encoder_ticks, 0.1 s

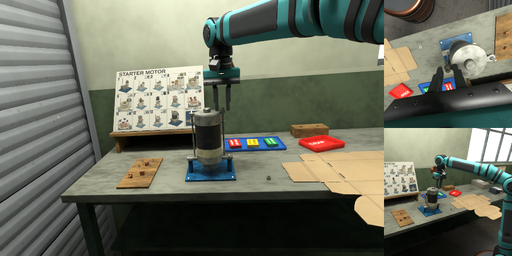R joints 1 4 84 0 91 28, 702 -8 238, 0 1 -100, 48 88 0, 24. Camera 61 352 385, 90 -35 -28, -38 -92 -8
2057,2099,3009,2053,3084,2364,24

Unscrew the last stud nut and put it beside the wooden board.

2055,2099,3009,2046,3084,2742,24
